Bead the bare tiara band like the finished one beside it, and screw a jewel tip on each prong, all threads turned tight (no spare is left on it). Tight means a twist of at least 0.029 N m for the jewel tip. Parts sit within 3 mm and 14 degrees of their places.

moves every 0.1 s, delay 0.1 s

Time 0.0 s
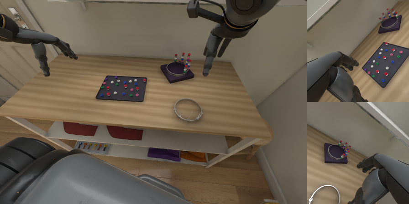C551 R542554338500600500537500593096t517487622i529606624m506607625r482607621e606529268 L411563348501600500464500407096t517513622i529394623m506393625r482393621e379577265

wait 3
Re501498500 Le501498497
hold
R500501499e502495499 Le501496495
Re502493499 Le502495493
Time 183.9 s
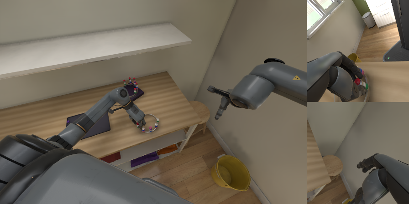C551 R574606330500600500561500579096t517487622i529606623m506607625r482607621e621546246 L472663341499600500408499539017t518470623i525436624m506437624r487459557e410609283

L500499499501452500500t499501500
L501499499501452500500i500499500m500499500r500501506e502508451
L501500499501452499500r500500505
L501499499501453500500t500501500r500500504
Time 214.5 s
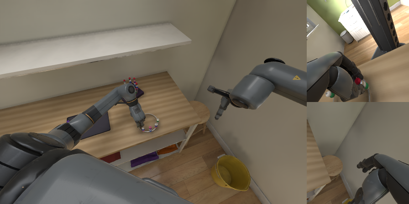C551 R574606330500600500561500579096t517487622i529606623m506607625r482607621e621546246 L473663342500600500440500580008t516467623i525440625m506446623r486457557e415607294

L499488499t500502500i500498500m500496500
L495476500t500506500i501494499m500491500r500501504
L488470501500497500500i500496499m500490501r500501505e484488501
L471481502499486500500t500503500m500493501r500501505e474488488
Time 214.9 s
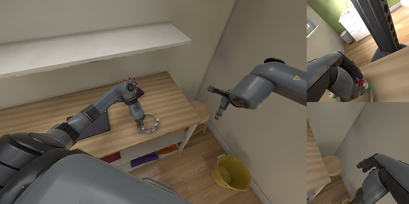C551 R574606330500600500561500579096t517487622i529606623m506607625r482607621e621546246 L472658342500600500440500580014t516469623i525436625m506441623r486457557e413605294

L454498504499475500500r500501505
L443508505500470500500r500501504
L438511506500469500500r500501504
L437513506500469500500e480496465
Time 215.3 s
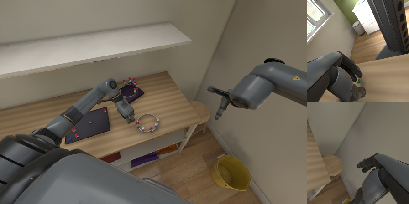C551 R574606330500600500561500579096t517487622i529606623m506607625r482607621e621546246 L454654344500600500418500557022t516472623i525434624m506434624r487459564e400601284

L438513506500469500500e486498467
L439513506500469501500e489498471
L439513506500470501500e492498476
L438514506500470501500e495498480
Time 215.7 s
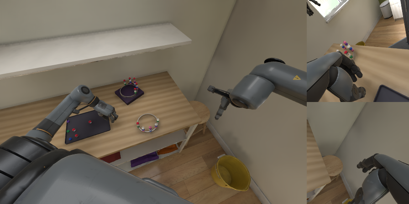C551 R574606330500600500561500579096t517487622i529606623m506607625r482607621e621546246 L426659347501600500401501513022t516472623i525433624m506434624r487459566e393599270

L439513506501470501500e497499485
L445512506501472501500e499500490
L453510505500476501500e500500495
L467507504500484501500
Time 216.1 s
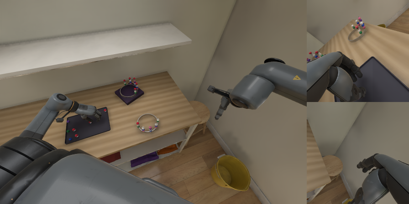C551 R574606330500600500561500579096t517487622i529606623m506607625r482607621e621546246 L399665350501600500405501468022t516472623i525433624m506434624r487459566e392599263

L481505502500490501500
L492503501
hold
hold
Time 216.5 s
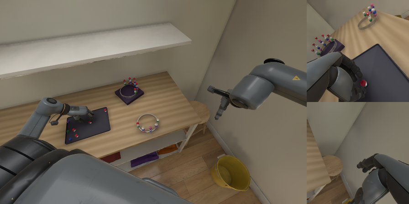C551 R574607330500600500561500579096t517487622i529606623m506607625r482607621e621546246 L389667350500600500413500451022t516472623i525433624m506434624r487459566e392599263

hold
hold
L502502501
L503506501
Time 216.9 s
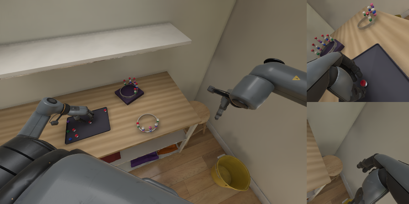C551 R574607330500600500561500579096t517487622i529606623m506607625r482607621e621546246 L389667350500600500412500452022t516472623i525434624m506434624r487459566e392599263

L504510501
L504513501
L502512501
L501509500
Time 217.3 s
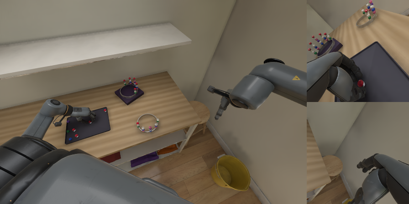C551 R574607330500600500561500579096t517487622i529606623m506607625r482607621e621546246 L390672351500600500412500452022t516472623i525433624m506434624r487459566e393600264

hold
L500501500
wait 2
Lt501499500i500502500m500501500
Lt501496500i500504500m500504500
Li500504500
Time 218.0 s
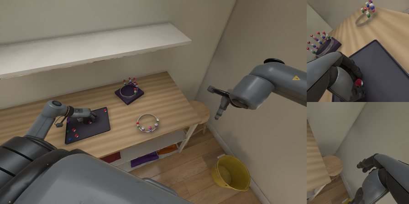C551 R574607330500600500561500579096t517487622i529606623m506607625r482607621e621546246 L390674351500600500412500452022t516472623i525434624m506434624r487459566e394601265

Li500504500m500504500
Lt500497500i500504500m500504500
Li500504500
Lt500497500i500505500m500504500
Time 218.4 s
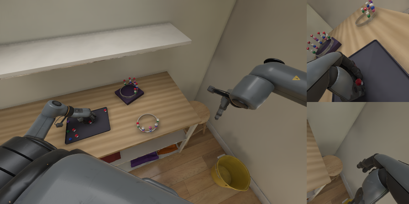C551 R574607330500600500561500579096t517487622i529606623m506607625r482607621e621546246 L390674351500600500412500452013t517468623i525439625m506439624r487459566e394601265

Lt500502501i500500499m500504501
Li500499500m500504501
Lm500504500
Lm500506500
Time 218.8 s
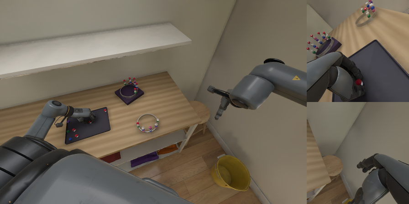C551 R574607330500600500561500579096t517487622i529606623m506607625r482607621e621546246 L390673351500600500412500452011t517469624i525440624m506443625r487459566e394601265

Lt500493498i500502499m500502498
Lt501488497i500505499m500503498r500500497
Lt500489497i500504499
Lt500493498r500500497
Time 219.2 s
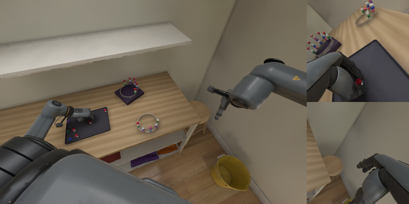C551 R574607330500600500561500579096t517487622i529606623m506607625r482607621e621546246 L390674351500600500412500452008t517467623i525440624m506446624r487459566e394601265

Lm500504498r500500497e492492499
Lt501492498i500505498m500505498r500500497e485483500
L500500499e484479502
Lr500500497e485478503
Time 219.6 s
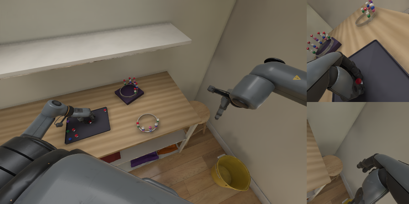C551 R574606330500600500561500579096t517487622i529606623m506607625r482607621e621546246 L390673351500600500412500452007t517466623i525441624m506446624r487459562e391597265

L500500499m500504498e486478505
L499500498e488478506
Lr500499498e489478507
Le490478509
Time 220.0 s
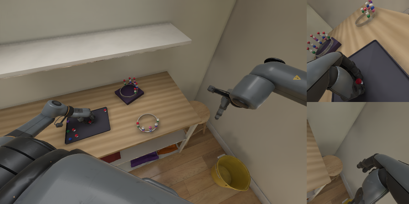C551 R574606330500600500561500579096t517487622i529606623m506607625r482607621e621546246 L390673351500600500412500452006t517466624i525441624m506446624r487459559e384587268

Le492478510
Lr500499499e494479511
L500500499e495480511
Le496481513
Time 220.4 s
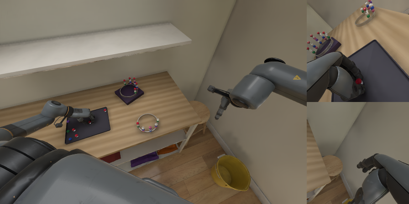C551 R574606330500600500561499579096t517487622i529606623m506607625r482607621e621546246 L390673351499600500412499452006t517466624i525441624m506446624r487458557e381578272

Le498482513
Le499483513
L500499500e500482513
L500498500e500485512
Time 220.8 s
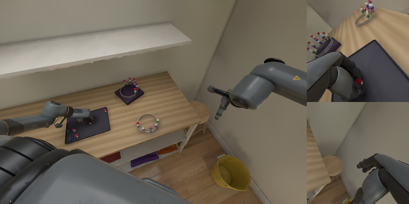C551 R574606330500600500561499579096t517487622i529606623m506607625r482607621e621546246 L390673351499600500412499452006t517466624i525441624m506446624r486458557e380570278

L499492500e499485507
L503487500500498500500e497484500
L518483501501490500500e495476495
L534483501501482500500
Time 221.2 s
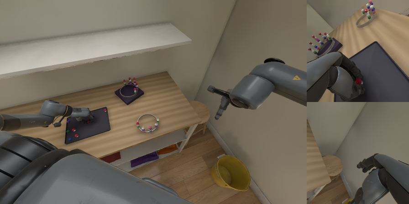C551 R574606330500600500561500579096t517487622i529606623m506607625r482607621e621546246 L391670351499600500413499451006t517466624i525441624m506446624r486458557e379562280

L548487501500475500500
L558492501500471500500t500489497
L562493502501469500500t500488497i500505499m500505498
L561492502501469500500t500488496i500506498
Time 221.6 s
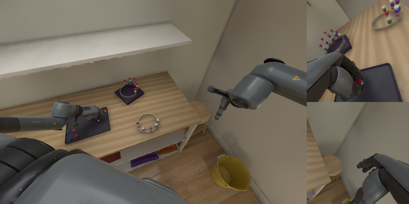C551 R574606330500600500561500579096t517487622i529606623m506607625r482607621e621546246 L410665352500600499435499424006t517466623i525441624m506446624r486458557e377554276

L560491503501469500500m500506497
L561492503501469501500e509553494
L561492503501469501500e518562501
L561492503501469500500e530568508
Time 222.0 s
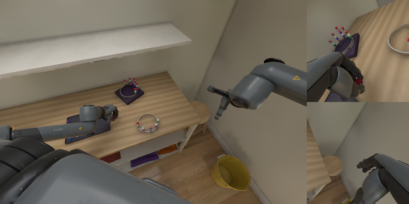C551 R574606330500600500561499579096t517487622i529606623m506607625r482607621e621546246 L437662352500600499478499402006t517465623i525441624m506446624r486458557e378570271

L560492503501469500500e543569515
L560492502500469501500e555566521
L560493501500469501500e566558525
L560493501500469501500e574547526
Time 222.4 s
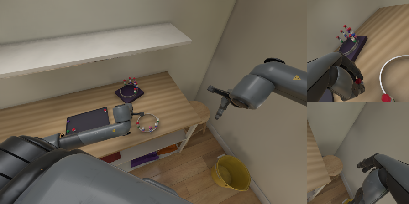C551 R574606330500600500561499579096t517487622i529606623m506607625r482607621e621546246 L464659353501600500526500403006t517465623i525441624m506446624r486458557e396600277

L560493501500470501500
L559493501500470501500
L553495501500472500500
L544498500500477500500
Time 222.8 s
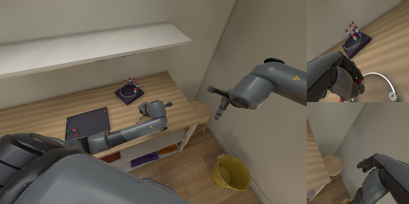C551 R574606330500600500561500579096t517487622i529606623m506607625r482607621e621546246 L490656353500600500567500426006t517465623i525441624m506446624r486458557e431617287

L526504499500487500500
L511509499500495500500
L502507500
Lt501493498i500504499m500504498
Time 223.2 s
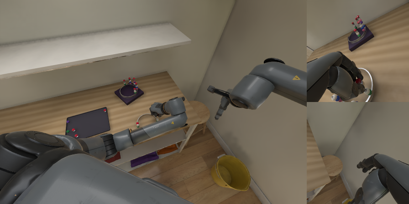C551 R574606330500600500561500579096t517487622i529606623m506607625r482607621e620546246 L503658353500600500582500443006t517466623i525441624m506446624r486458557e449618289

hold
hold
L500503497
L500505495
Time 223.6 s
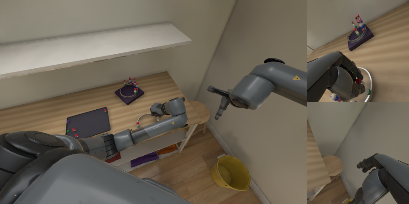C551 R574606330500600500561500579096t517487622i529606623m506607625r482607621e621546246 L503658353500600500582500443006t517466623i525441624m506446624r486458557e450618289

L501505494
L501505494
L500505496
L500504499
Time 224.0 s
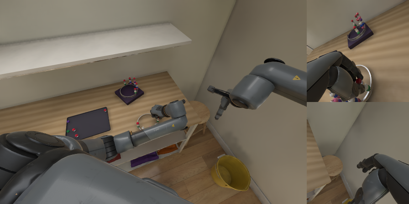C551 R574606330500600500561500579096t517487622i529606623m506607625r482607621e621546246 L504661351500600500582500443006t517466623i525441624m506446624r486458557e450619288

L500504500
L500504500
L500504500
L500504500
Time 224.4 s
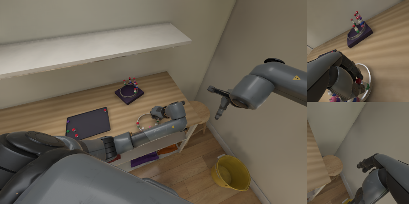C551 R574606330500600500561500579096t517487622i529606623m506607625r482607621e621546246 L504663351500600500582500443006t517466623i525441624m506446624r486458557e449619287

hold
Li500505498
Lt501492498
Lt501493498
hold
L500501500
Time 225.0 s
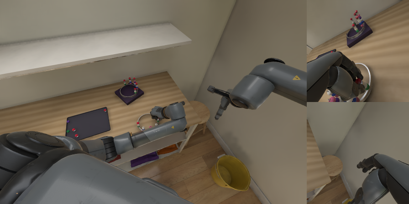C551 R574606330500600500561500579096t517487622i529606623m506607625r482607621e621546246 L504664351500600500582500443006t517466623i525441624m506446624r486458557e449619287

hold
L500501500
Lt501491498
Lt501490497i500506498m500505498
Lt501488497
Li499507498
L500502500t501489497
hold
L500503500
hold
L500502500
hold
L500502500500502500500
L500502500500514500500
L499502499499528500500t501491497i500506498
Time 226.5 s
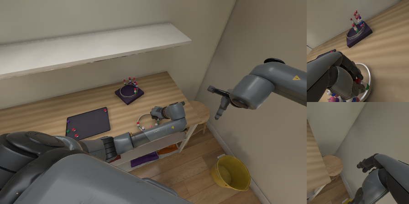C551 R574606330500600500561500579096t517487622i529606623m506607625r482607621e621546246 L504664351500600500582500442006t517466624i525441624m506446624r486458557e449619287

L498502499499540500500
L498503499500548500500t500491497e446487507
L497503499500551500500m500504498
L497503499499551500500
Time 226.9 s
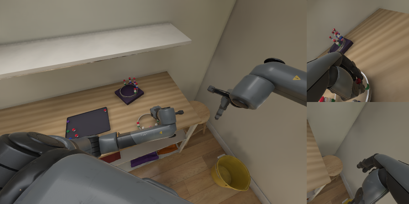C551 R574606330500600500561500579096t517487622i529606623m506607625r482607621e621546246 L503664351500600500538500408006t517466623i525441624m506446624r486458557e431616289

L497503499499552500500e451468514
L496503499500552500500
L496504499500551500500
L496504500499551500500
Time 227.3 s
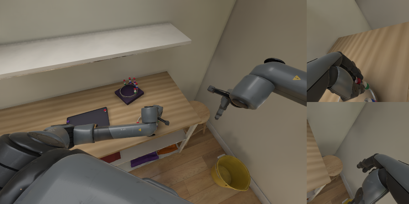C551 R574606330500600500561500579096t517487622i529606623m506607625r482607621e621546246 L503663351500600500462500407006t517466623i525441624m506446624r486458557e410603295

L497504501499549501500
L497505501499546501500t500492498
L496505502499540500500
L495504503499533500500
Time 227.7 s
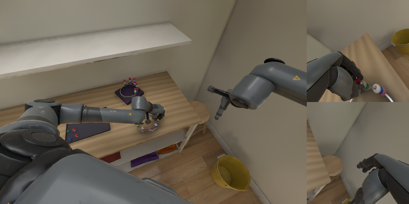C551 R574606330500600500561499579096t517487622i529606623m506607625r482607621e621546246 L504663352499600501409500458006t517466623i525441624m506446624r486458557e405583309

L494504504499529501500
L495504504500529501500
L497504503500531501500e519500512
L499504502499533501500e517517504
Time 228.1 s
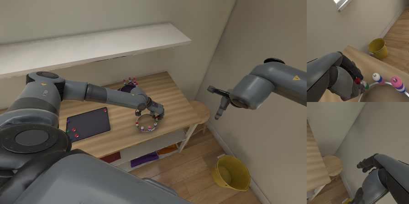C551 R574606330500600500561499579096t517487622i529606623m506607625r482607621e621546246 L503663353500600501400500504006t517466623i525441624m506446624r486458557e412568322

L500504501499537501500e522520505
L500504501499543501500
L501503502499547501500
L501503502499542501500m500502499
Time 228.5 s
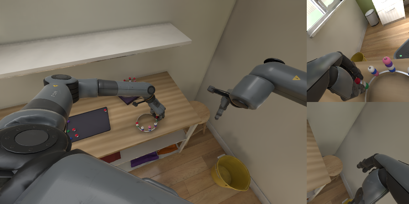C551 R574606330500600500561499579096t517487622i529606623m506607625r482607621e621546246 L503663353500600501418500557006t517466623i525441624m506447624r486458557e422574325

L501503502499532501500
L500503501500517501500
L500503501500506500500
hold
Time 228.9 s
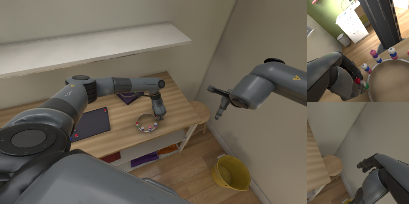C551 R574606330500600500561499579096t517487622i529606623m506607625r482607621e621546246 L504663353500600500453500588006t517466623i525441624m506446624r486458557e434577327

hold
L499502500t500494499i500504499m500502500
Lt500499500i500501500m500501500
L500502500t500501500i500499500m500499500
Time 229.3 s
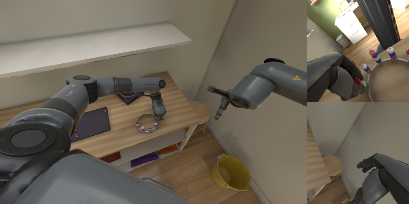C551 R574606330500600500561499579096t517487622i529606623m506607625r482607621e621546246 L504663353500600500454500589006t517466624i525441624m506446624r486458557e434577328

L500501500500497501500t500501500i500498500m500498500
L499501499500485500500t500502500i500498500m500497500e486496498
L498501498501470500500t500502500i500497500m500497500
L498501498501457500500t500504499i500495500m500492500r500501502
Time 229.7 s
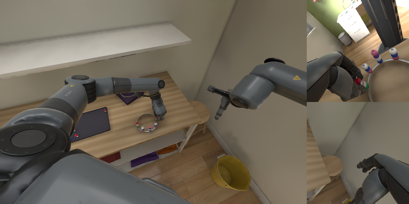C551 R574606330500600500561500579096t517487622i529606623m506607625r482607621e621546246 L503663352500600500445500584010t517468624i525439624m506444624r486458557e431576327

L499500499500451499500i500496500m500491500r500501505e460488487
L499499498500455499500t500502499i500498500m500491500r500502506
L500498499501463499500t500501500m500496500r500501506
L501499499501467499500t500500501m500500501r500501505
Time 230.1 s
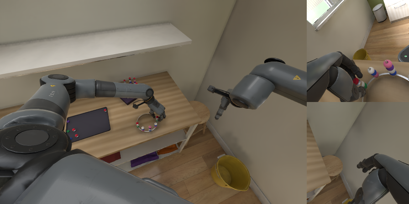C551 R575606330500600500561499579096t517487622i529606623m506607625r482607621e621546246 L503663352499600500405499532021t517472623i525435624m506435624r487459561e417572323

L501500498500468499500e481506486
L502499496500469498500r500500502e479524476
L503498497501470499500e481536469
L502499498501467499500r500500501
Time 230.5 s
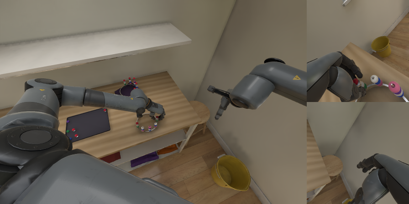C551 R574606330500600500561500579096t517487622i529606623m506607625r482607621e621546245 L503663351499600499401499483021t517472624i525435624m506435625r487460566e407574316

L502500499501459500500
L502499500501451500500
L501498501501446500500
L500498501502444500500e530548468
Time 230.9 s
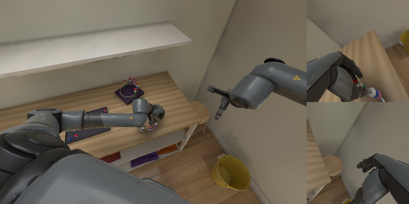C551 R574606330500600500561500579096t517487622i529606623m506607625r482607621e621546246 L503663351500600499429499430021t517472624i525435624m506435625r487460567e406595300

L500499501502444501500
L501499501501444501500m500501499
L502499501500444500500e557529487
L502499501501446501500
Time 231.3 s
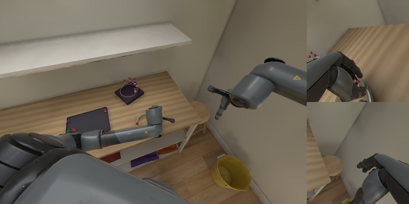C551 R574606330500600500561500579096t517487622i529606623m506607625r482607621e621546246 L503663351501600499505499400021t517472624i525435624m506434625r487460567e422613288

L501499500501453502500
L501499499500463501500
L500499499500479501500
L500499500500492501500
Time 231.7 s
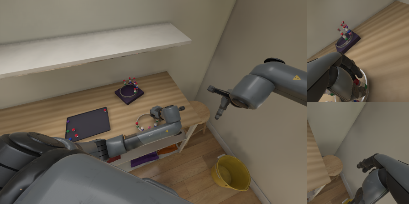C551 R574606330500600500561500579096t517487622i529606623m506607625r482607621e621546246 L504663351501600500568500427021t517472624i525435624m506435624r487460567e444620284

Le501498503
hold
hold
L497500499t500496499i500502500m500502500
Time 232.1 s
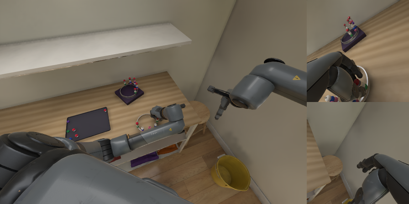C551 R574606330500600500561500579096t517487622i529606623m506607625r482607621e621546246 L504663351500600500573500432021t517472624i525435624m506435624r487460567e447620285

L495500499t500494499i500504500m500504500
L496500499m500504500
L498501500t500496500i500504500m500504500
Lt500497500i500504500m500504500
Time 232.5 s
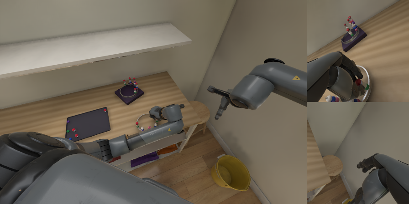C551 R574606330500600500561500579096t517487622i529606623m506607625r482607621e621546246 L502663351500600500573500432013t517467623i525438624m506438624r487460567e445620285

Lt500502500i500504500m500504500
L500500500i500499500m500504500
L500500500500503500500m500505500
L500501499500514500500i500501500m500499500
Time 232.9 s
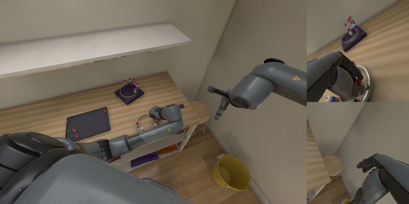C551 R574606330500600500561500579096t517487622i529606623m506607625r482607621e621546246 L502663351500600500573500432010t516468623i525440625m506442624r487460567e445620285

L499501499500527500500t501496499i500504499m500501499r500500499
L498501500499538500500t501494499m500501499r500500497
L498501500499545500500e449485509
L498501500500548500500t500494499i500503499r500500497
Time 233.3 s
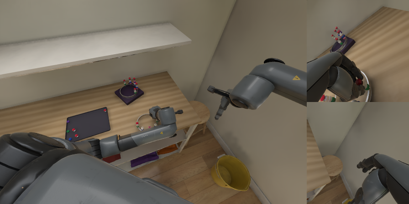C551 R574606330500600500561500579096t517487622i529606623m506607625r482607621e621546246 L502664351500600500543500410009t517468623i525441624m506444624r487460566e433618285

L498501500500549500500i500504499m500501499r500500497
L498501500499549500500t500493498i500505499m500502499r500500497e456467516
L498501501499549500500t500493498r500500497
L498501501499549499500t500492498i499507498m500503499r500500497
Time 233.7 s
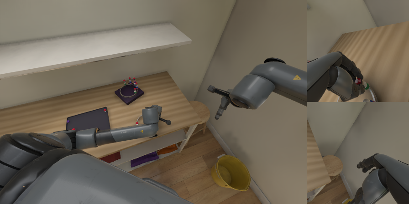C551 R574606330500600500561500579096t517487622i529606623m506607625r482607621e621546246 L502663351499600500471500404007t517466623i525440625m506444624r487460562e413607291

L499502501499548499500
L499502501499545500500r500499498
L498502502499541500500r500499498
L498502502499537500500
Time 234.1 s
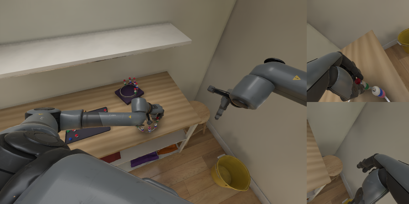C551 R574606330500600500561499579096t517487622i529606623m506607625r482607621e621546246 L503663351499600500414499448006t516465623i525441625m506444624r487460559e404588304

L497502503499534500500
L497503504499532501500r500499499
L497503504500534501500
L499502502499538501500
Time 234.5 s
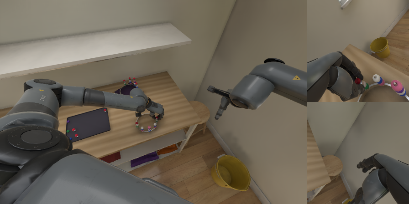C551 R574606330500600500561499579096t517487622i529606623m506607625r482607621e621546246 L502663352500600500400500499006t516465623i525441625m506445624r487459557e409572319

L501502501499541501500
L501502501499545500500
L501501501499546500500
L501501500499541501500
